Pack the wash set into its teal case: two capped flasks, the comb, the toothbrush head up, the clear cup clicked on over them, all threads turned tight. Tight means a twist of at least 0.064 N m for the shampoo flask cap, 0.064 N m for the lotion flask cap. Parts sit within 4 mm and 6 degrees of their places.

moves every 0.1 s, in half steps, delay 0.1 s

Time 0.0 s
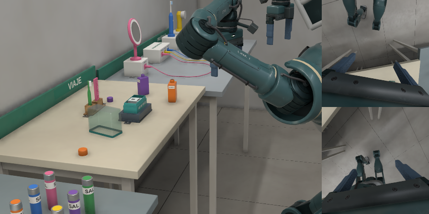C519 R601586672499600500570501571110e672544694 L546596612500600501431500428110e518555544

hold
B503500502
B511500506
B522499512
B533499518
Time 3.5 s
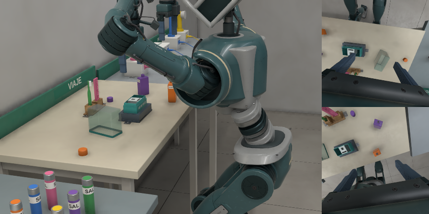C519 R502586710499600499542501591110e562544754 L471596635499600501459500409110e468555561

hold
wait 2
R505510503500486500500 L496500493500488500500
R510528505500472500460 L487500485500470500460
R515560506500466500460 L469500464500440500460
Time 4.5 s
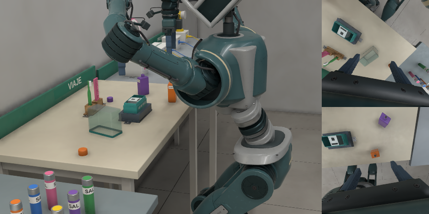C519 R505603711500600500519500598080e561551760 L462596623500600501516501401083e472559551

R500598500e480528515 L425568407498396501500e520568439
R500570500e484520509 L425596407498394501500e520580441
R500540500 L425612407498394501500e522582446
R500516500 L431620413498396501500e523580454
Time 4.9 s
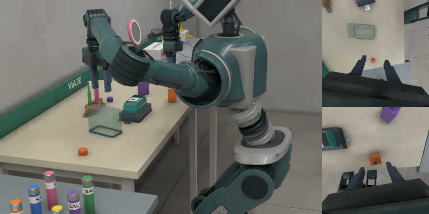C519 R505623711500600500518500598061e558557763 L446608604500600501579500439047e476573538

L439620423498402501500e520572466
L456614445498422501500e514556478
L475602468499446503500e510542486
L489570487499472503500e506526492
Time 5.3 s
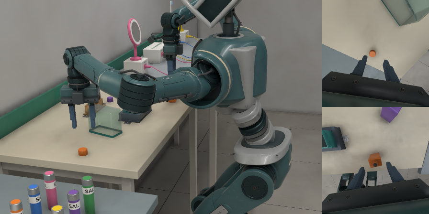C519 R505625711500600500518500598061e557557763 L434633589501600500600499503047e480587531

L497536497
L498512501
hold
L500500500500500500500
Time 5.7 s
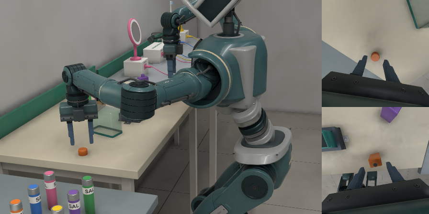C519 R505625711500600500518500598061e557557763 L432643587500600500599500515047e481591530

hold
hold
R498510501
R498524501500498500500
R498546501
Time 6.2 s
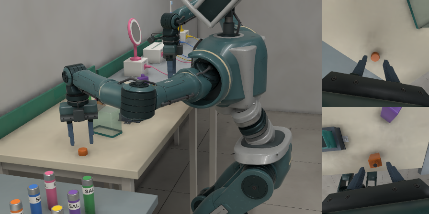C519 R505626711500600500518500598061e557557763 L432643587500600500599500515047e481591530

R500558500
R500550500
R500530500500500500477
R500512500
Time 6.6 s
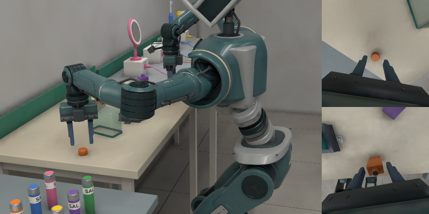C519 R505636711500600500517500598061e553561764 L432642587500600500599500515047e481591530

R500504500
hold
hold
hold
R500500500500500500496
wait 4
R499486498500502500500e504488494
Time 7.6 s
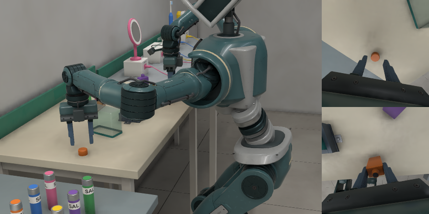C519 R505637711500600500517500599042e553562765 L432643587500600500599500515047e481591530

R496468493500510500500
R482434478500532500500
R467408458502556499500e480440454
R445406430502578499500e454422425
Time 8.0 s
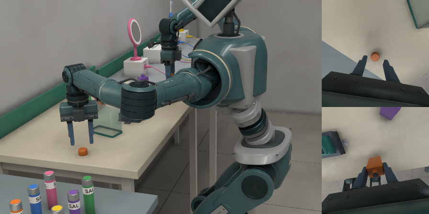C519 R502628708500600500532500595043e553558762 L432642587500600500599500515047e481591530

R429424408500590500500e434422402
R416456395500596500500e420434387
R413484390501596502500e418452380
R412498388501596502500e420468375
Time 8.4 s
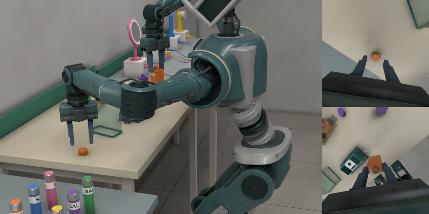C519 R487614689501600501582499557042e541542743 L432642587500600500599500515047e480591530

R413500392501596502500e431482375
R424502405501594502500e445492386
R437504424501586502500e461498403
R459508453499564503500
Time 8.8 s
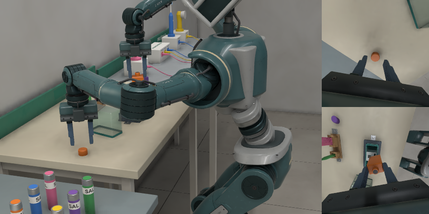C519 R471614668501600501600499493042e525538717 L432643587500600500599500515047e481591530

R477512476499538503500
R491518492501516502500
R497518499
R501514502500500500500
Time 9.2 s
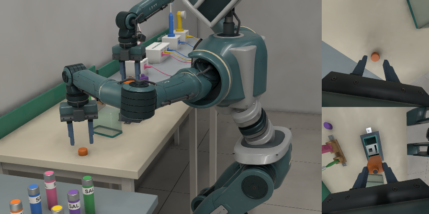C519 R466617663500600500595500469042e522538708 L432642587500600500599500515047e481591530

R501508502
hold
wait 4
R501500502
R501494502
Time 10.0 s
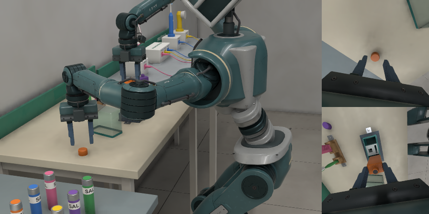C519 R466617663500600500595500469042e521539708 L432643587500600500599500515047e481591530

R499490503
R497488503499500503500
hold
R497498503499500503500
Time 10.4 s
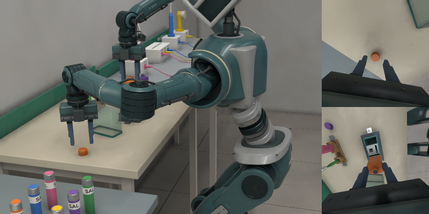C519 R466615663499600500595501469042e522538709 L432642587500600500599500515047e481591530

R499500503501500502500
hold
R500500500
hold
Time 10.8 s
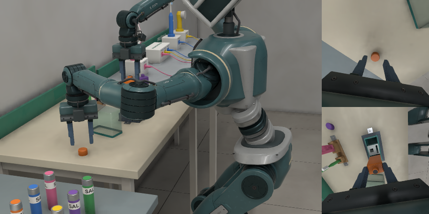C519 R466615664498600500595502469042e523538709 L432642587500600500599500515047e481591530

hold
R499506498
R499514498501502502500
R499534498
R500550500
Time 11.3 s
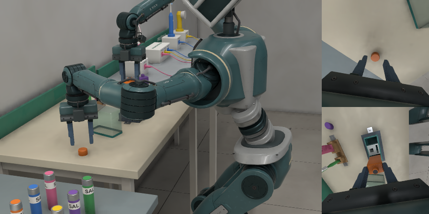C519 R466617663497600500595502468042e522538709 L432642587500600500599500515047e481591530

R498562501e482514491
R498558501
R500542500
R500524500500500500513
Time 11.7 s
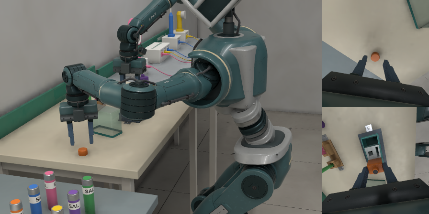C519 R466629663498600500595502468042e519541707 L432642587500600500599500515047e481591530

hold
hold
hold
hold
hold
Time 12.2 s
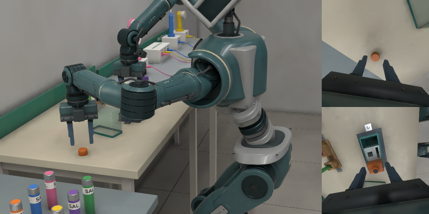C519 R466631663498600500595502468055e518542707 L432642587500600500599500515047e481591530

R500486500
R501468502
R501440508500496500500
R503422522500488500506
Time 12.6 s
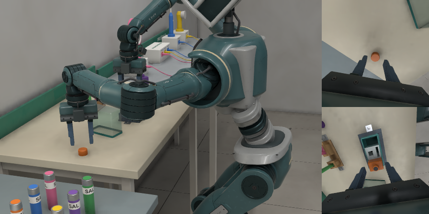C519 R466627664498600500595502468055e519541707 L432643587500600500599500515047e481591530

R508434554500474500500e535482549
R510462587500462500500
R513484616499456498500
R514496630501452497500e539518603
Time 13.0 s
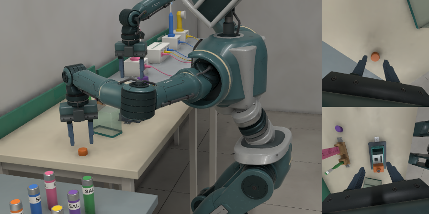C519 R467615677497600500599503488061e525538718 L432643587500600500599500515047e481591530

R516500636501450497500e544522599
R515500634502450499500e546528594
R515500634500450500500e548532587
R515500632501452497500
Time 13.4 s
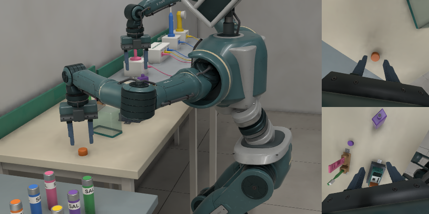C519 R471615705498600500597502523061e534543739 L432642587500600500599500515047e481591530

R515502628501452497500
R511510616500452500500e538556570
R508532588500462500500e525554555
R506550555502476499500
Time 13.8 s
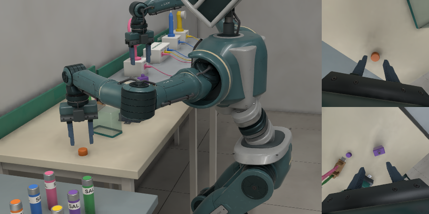C519 R474617731499600499584501554061e544552755 L432643587500600500599500515047e481591530

R501548523502488499500
R500532506
R500516500
hold
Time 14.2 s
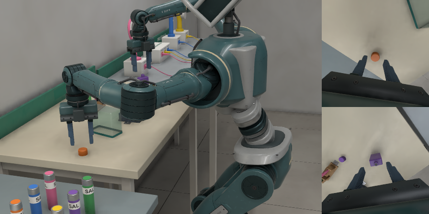C519 R474625736500600500579500561061e545558760 L432642587500600500599500515047e481591530

hold
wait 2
R501510502500502500500
R501524504500504500500
R501546504e492530513
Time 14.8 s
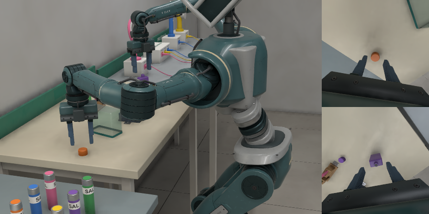C519 R475627736500600500580500560061e545559760 L432642587500600500599500515047e481591530

R499558503500502500500e489538516
R498550501
R500528500500500500477
R502512499
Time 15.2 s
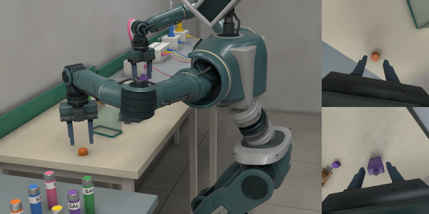C519 R474637736500600500581500559061e543564763 L432642587500600500599500515047e481591530

hold
hold
hold
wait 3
R499484498500502500500
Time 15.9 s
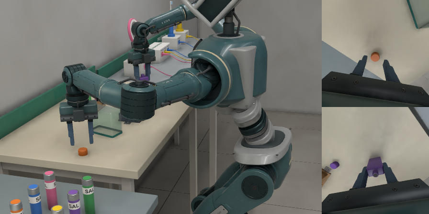C519 R475638736500600500581500559042e543565763 L432643587500600500599500515047e481591530

R498462488500508500500
R497426459500524500500
R496400425502540499500
R495400390502552499500e473428437
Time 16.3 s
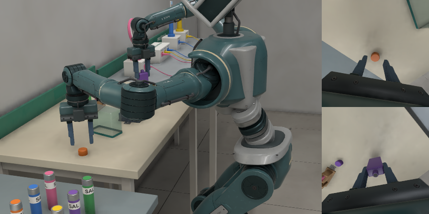C519 R474630733500600500585500552042e543562761 L432642587500600500599500515047e481591530

R494422367502560499500e461428422
R490456358500564500500e455440416
R490484358500564500500e451452411
R492498363500564500500e454460408
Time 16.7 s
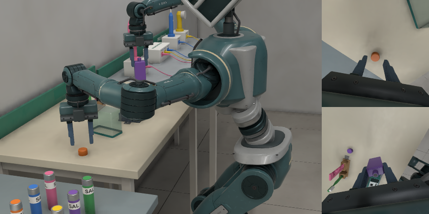C519 R473613707500600501599500514042e536548746 L432643587500600500599500515047e481591530

R495502377500560500500e462468411
R496506413498546501500
R496510451499528503500
R497516480499514503500 L501500502
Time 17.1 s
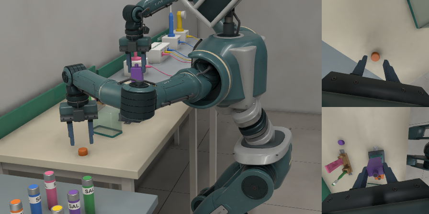C519 R471613682500600501597500474042e527541728 L432643587500600500599500515047e480591530

R498520494
R498516501
R499508503
R501502502
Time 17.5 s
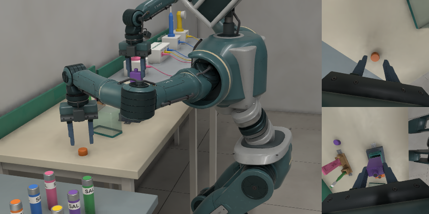C519 R471617680499600501595501468042e526541726 L432643587500600500599500515047e481591530

hold
R500500500
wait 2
R503502501 L500506500
R504508501499500498500 L500514500
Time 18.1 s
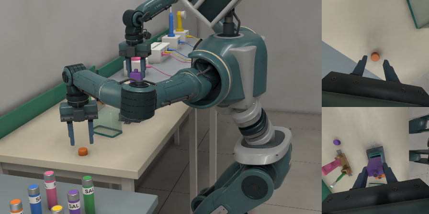C519 R471617680499600501595501469042e526541727 L432643587500600500599500515047e481591530

R503522501 L500528500
R500540500 L500536500
R500556500 L500532500
R500564500e481514494 L500520500502500499477
